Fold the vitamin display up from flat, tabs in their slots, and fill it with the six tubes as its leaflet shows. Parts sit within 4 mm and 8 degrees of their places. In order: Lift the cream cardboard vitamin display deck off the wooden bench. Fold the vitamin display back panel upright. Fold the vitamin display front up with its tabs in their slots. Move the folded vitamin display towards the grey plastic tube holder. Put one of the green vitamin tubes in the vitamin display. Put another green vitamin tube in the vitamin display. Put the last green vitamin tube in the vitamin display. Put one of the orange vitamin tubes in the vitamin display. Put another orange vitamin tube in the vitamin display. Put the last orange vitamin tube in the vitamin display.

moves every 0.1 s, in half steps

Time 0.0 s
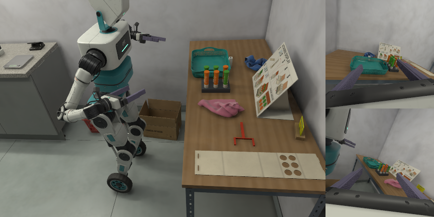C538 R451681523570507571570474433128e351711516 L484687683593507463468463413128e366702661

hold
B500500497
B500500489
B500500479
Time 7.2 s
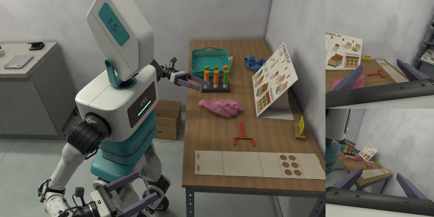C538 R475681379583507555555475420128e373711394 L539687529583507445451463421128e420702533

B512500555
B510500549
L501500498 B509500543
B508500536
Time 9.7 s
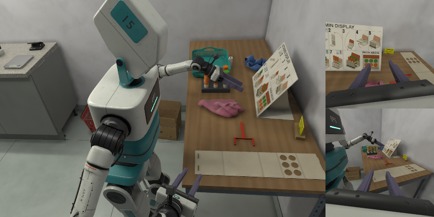C538 R514693396540528587588513455045e416699346 L592695528585546474482479404068e476694582

R534514529500492515500 L543514420510496513500
R534512529500492515500 L536514420508498512500e607516453
R537514532502490516500 L533514408508498512500e608540418
R542514536501490518500 L530516387510498513500e612538398
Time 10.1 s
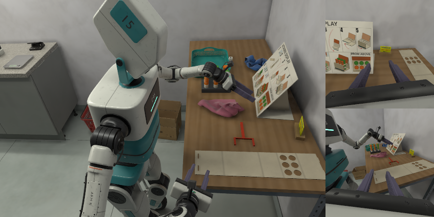C538 R522697403529532590589525462045e430696339 L601699509581556480486485402068e501696572

R545514539503490519500 L525514379510500513500e606526387
R545514539503488520500 L518514374510500513500e592514384
R545514539503488520500 L511512371508500512500e586484399
R544516535502488522500 L506512371508500512500e583454417
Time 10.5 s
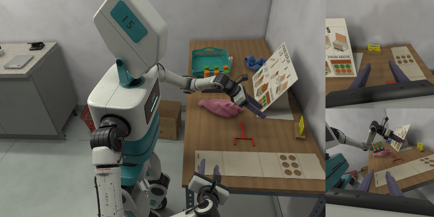C538 R532700411515534593587540471045e450698340 L605702481575565486488492401068e523697547

R541516532502486522500 L503516374508500512500e579438422
R541514527502486522500 L502518376506500511500e570430418
R538514524502488522500 L508526383506498511500e558428415
R533514520502488522500 L516536390505500509500e545428415
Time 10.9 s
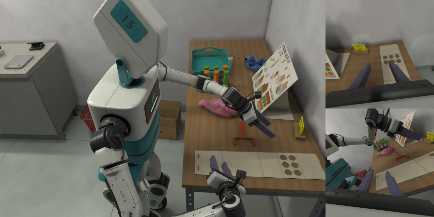C538 R541704418498533594581556482045e469699347 L606706454570571492490498401068e539682527

R532514517502488522500 L525552415503500508500e529442432
R533512515500488522500 L536566443501500507500e515464448
R527510513501488520500 L545576468e503488465
R523508512500490515500 L546578486e496508477
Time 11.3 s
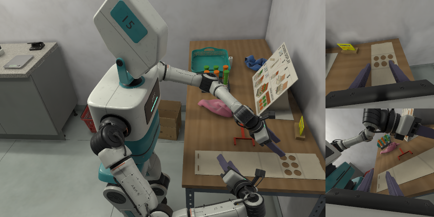C538 R547706421483530594571569491045e484696355 L614719440567574495491501400068e543673514

R518508509500494511500 L538566496
R513504505499496508500 L527548498
R506502502500498504500 L513528499
hold
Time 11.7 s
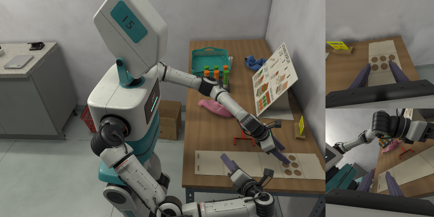C538 R550707422477528593567574494045e491693359 L621730439567574494490501400068e542676510

hold
hold
L505512493
L510520487500502500500e498498484
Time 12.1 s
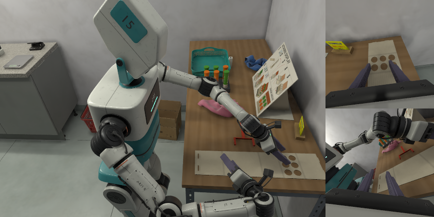C538 R550708422478528593567574494045e490693359 L621730439567574494490500400068e542676510

L511526483e500490478
L514526482498502499500e499494476
L510524487
L505520493
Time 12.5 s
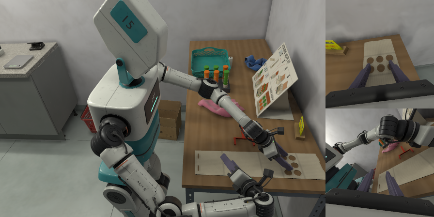C538 R550708422478528593567574494045e490693359 L623736435567574492489500401068e541676505

L501516498
L500514500
L501508498
L500506500
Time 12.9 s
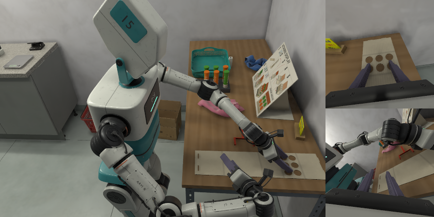C538 R550707422478528593567574494045e490693359 L624739435567574492489500401068e540677503

hold
L500506500499500502461
hold
hold
hold
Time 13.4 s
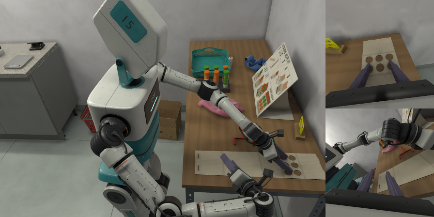C538 R550708422478528593567574494045e490693359 L624739435567574493489500401063e541677503

hold
hold
hold
hold
R507504492 L501490498499502497500
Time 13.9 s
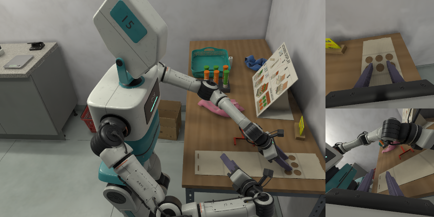C538 R550708422478528593567574494045e490693359 L624739435567574492489500401051e541677503

R515508484499502502500 L501474498500500496500e506484511
R515510484 L500458500499500493500e514470514
R512508487 L496450500499500491500
R507504492 L495436502500500489500
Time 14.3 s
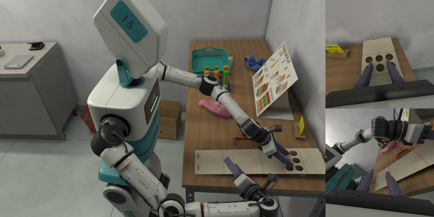C538 R553709419478528594566575493045e493691360 L623729435571570492488500401051e543672507

L493422501500500485500
L487410501499500482500
L482406501499498482500e512452524
L478406502499498482500e511446520
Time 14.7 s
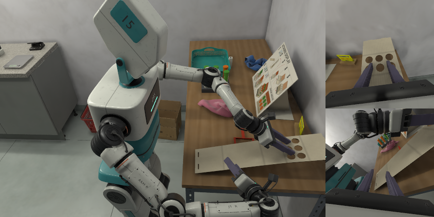C538 R553709419478528593566575493045e493691360 L620709435580559491489500401051e545665513

L471410501499500482500e508458518
L468410504497500480500e506454522
L464410505497500480500e506442513
L459414505499498482500
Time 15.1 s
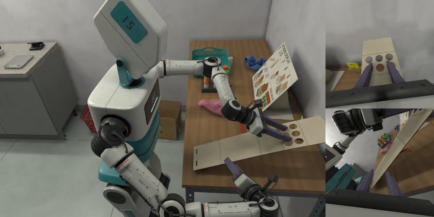C538 R553709419478528593566575493045e493691360 L612689436588546489488500401051e547654518

Re499498502 L454416503499498482500e500450506
L453422505499500482500e498438506
L453428505500500483500e494428498
L462446504499498487500e494446493
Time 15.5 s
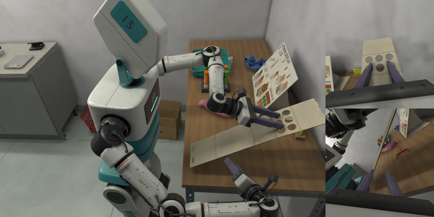C538 R553709419478528593566575493045e493691360 L601672437594533489488500401051e546641519

L475464503499498493500e494462493
R500502500 L488484502e496478499
L498494499501500498500
hold
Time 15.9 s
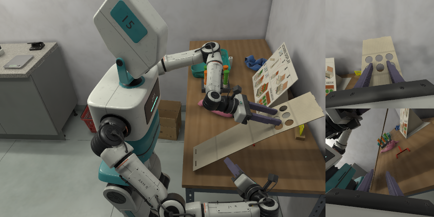C538 R553710419478528593566575493045e493691360 L599669437595531489489500401051e545635518

hold
R489492511500502504500
R477484525501502509500
R474492539501500507500
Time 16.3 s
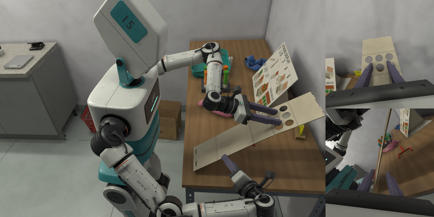C538 R551708421478527594564577492045e491693359 L599669437595531489489500401051e545636518

R479502548500500504500
R486508546
R491508538
R494506519
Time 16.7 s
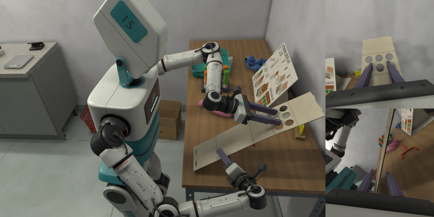C538 R547709432478527594562578492045e488697361 L599669437595531489489500401051e545636518

hold
R500500500
R500500500502500501460
R500500500500500500460
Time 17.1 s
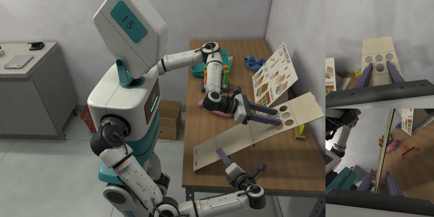C538 R547709432478526594562578493045e488698361 L599669437595531489489500401051e545636518

R500500500500500500460
hold
R500500500500500500476
hold
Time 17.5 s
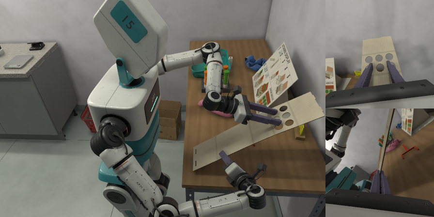C538 R547709432478526594562578493002e488698361 L599669437595531489489500401051e545636518

hold
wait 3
L499500502500500500516
hold
hold
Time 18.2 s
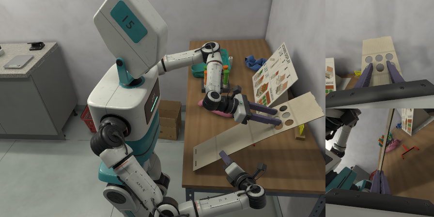C538 R547709432478527594562578493002e488698361 L599669438595530489489499401051e545636519

hold
hold
hold
L494492500
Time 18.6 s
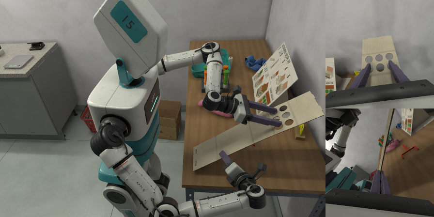C538 R547709432478527594562578493002e488698361 L599669438595531489489500401067e545636519

L481480503499500502500
L479478526490500513500
L486490561475500531500
L494506586462502545500
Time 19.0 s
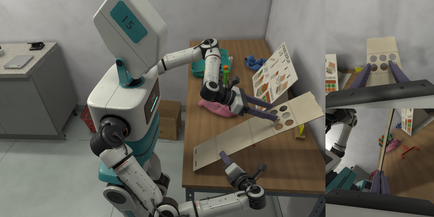C538 R547709431478527594562578493002e488698361 L596665444590540486489490401067e544634528

L495514593459502553500
R504504500500500494500 L491516587459502553477e453522632
R509510499500500485500 L484516573458502552500e446524618
R513514499497500480500 L478514560458502552500e446528597
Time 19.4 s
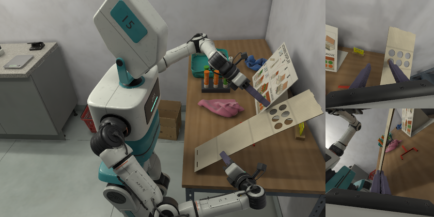C538 R548710432479528594566575493002e488698361 L593668463568565467499456410066e535640558

R515516500497500475500 L473516552458502552500e447526578
R515518500498498473500 L467514539458502552500
R513520499496498473500 L461512527457502554500
R512524498496500473500 L458510520459502555500
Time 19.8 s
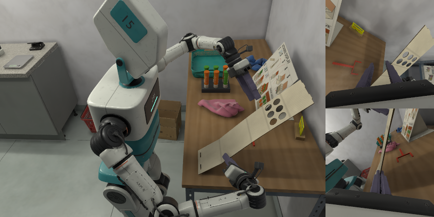C538 R551714432484533593580560492002e488698361 L586671472539573444521433429044e524646572

R510526497496502473500 L456506513459502553500
R509526499496500473500 L455498506458502552500
R509526499496500473500 L456490502458502552500
R507528499496500473500 L458484496458504552500
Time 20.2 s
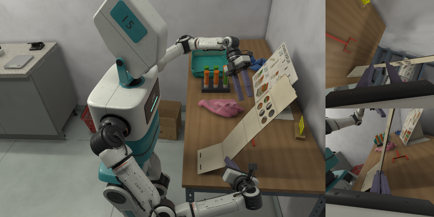C538 R554719431492538592590543490002e485700361 L577671474511561421549428451044e518651578

R505528498496500473500 L457478489458504552500
R503530499496500473500 L456472487457502554500
R500530500496500473500 L458466485457502554500
R500530500496500473500 L463462485458504552500
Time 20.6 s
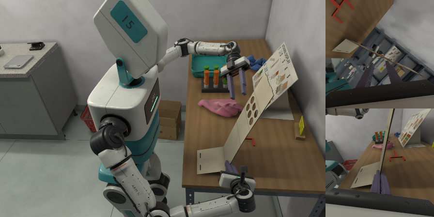C538 R554726431501540592597523489002e479704360 L568665472490532406576441472044e515657580

R500530500496500473500 L467460485458502552500
R498530499495500474500 L472458484458502552500
R498526499496500477500 L474456485456502551500
R498520499498498484500 L477456487457502549500
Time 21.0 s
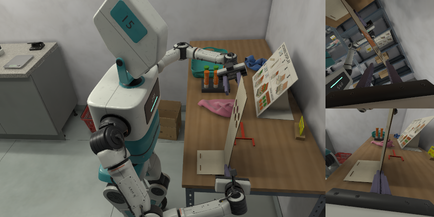C538 R554732431509542590599504489002e474707359 L561656469483495402594469486044e513662581

L483456489459502548500
R500502500499500497500 L487462490466502542500
L490474492475502531500
R500500500498500499500 L495484496484502517500
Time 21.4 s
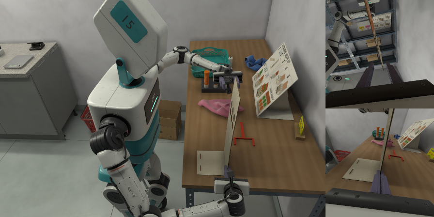C538 R554733431510542590599500489002e473707359 L558648467489466407599497489044e511668581

L498492499493500508500
hold
hold
hold
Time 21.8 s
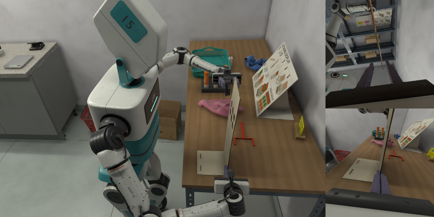C538 R554733431510542590599500489002e473707359 L558647466490462408599500489044e511668581

L505496487
L511490472
L506484457e528504479
L500482451
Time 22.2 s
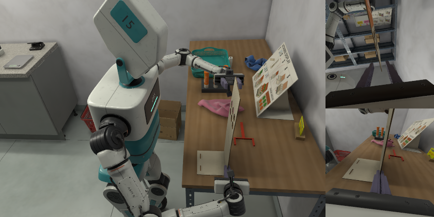C538 R554733431510542590599500489002e473707359 L559645461490462408599500489044e515669578

L496482455
L497486469500500500460
L500492485500500500460
L500498496500500500460
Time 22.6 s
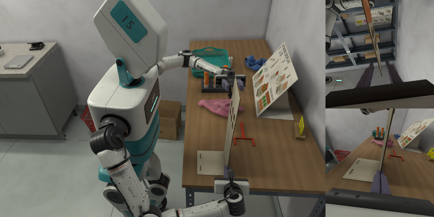C538 R554733431510542590599500489002e473707359 L559641454490462408599500489044e519670574

hold
L500500500500500500477
hold
hold
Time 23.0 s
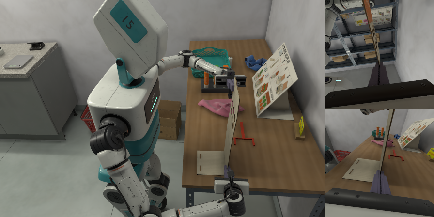C538 R554733431510542590599500489002e473707359 L559641453490462408599500489002e519670574

hold
L502500501
L512500498503500510500
L523500496502500522500
